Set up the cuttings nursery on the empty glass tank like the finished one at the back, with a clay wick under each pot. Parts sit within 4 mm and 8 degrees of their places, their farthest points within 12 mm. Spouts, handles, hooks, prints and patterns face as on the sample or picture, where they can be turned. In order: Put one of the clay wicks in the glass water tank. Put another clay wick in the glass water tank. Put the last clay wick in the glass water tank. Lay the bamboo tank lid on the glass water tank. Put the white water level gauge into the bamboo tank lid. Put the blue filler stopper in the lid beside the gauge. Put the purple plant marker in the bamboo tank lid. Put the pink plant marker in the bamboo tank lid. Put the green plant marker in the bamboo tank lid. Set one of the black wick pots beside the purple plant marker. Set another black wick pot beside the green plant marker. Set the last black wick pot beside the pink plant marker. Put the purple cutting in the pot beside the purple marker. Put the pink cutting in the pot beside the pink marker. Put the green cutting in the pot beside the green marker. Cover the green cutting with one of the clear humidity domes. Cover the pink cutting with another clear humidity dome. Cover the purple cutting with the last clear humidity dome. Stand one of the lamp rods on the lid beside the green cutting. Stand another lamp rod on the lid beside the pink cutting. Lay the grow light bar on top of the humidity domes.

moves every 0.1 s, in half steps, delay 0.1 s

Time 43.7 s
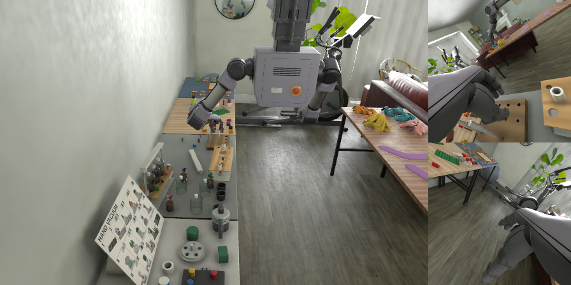C527 R655719781500600500505500600096t515488623i526605624m505606625r484606622l460602603e639675678 L509726748519598510419521446024t516473624i522433625m505433625r489460565l473462559e483672651

L512488623490460513500t500495499i500503499m500503499l500500499
L512490623487460516500t499503501i500497500m500498500r500500501l500500501
L513500619487462516500
L512514613487464516500m500498501
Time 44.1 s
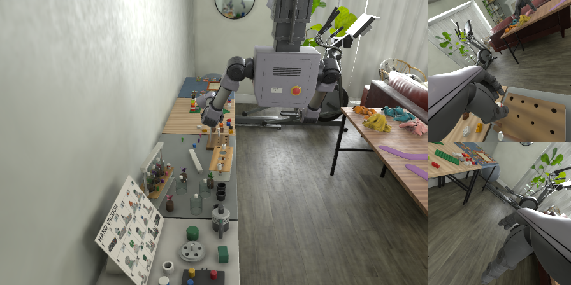C527 R655719781500600500505500600096t515488623i526605624m505606625r484606622l460602603e639675678 L511726774507600504436508423027t515474624i522432625m505432625r489460566l473462560e502675673

R500500500 L509540588490472515500
L507564560494482511500
L504568527497490508500
L501554510499496506500
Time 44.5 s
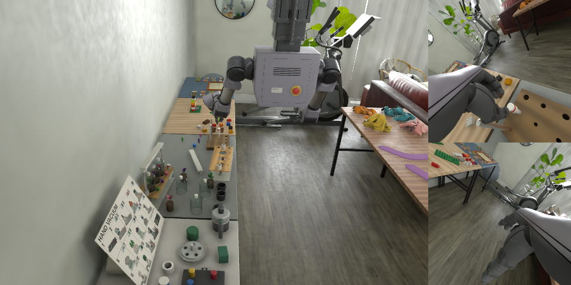C527 R655718781500600500505500600096t515488623i526605624m505606625r484606622l460602603e639675678 L512736785502600500446501416028t515475624i522431625m505431625r489460566l473462560e514670690

L500532500
L500514498
hold
hold
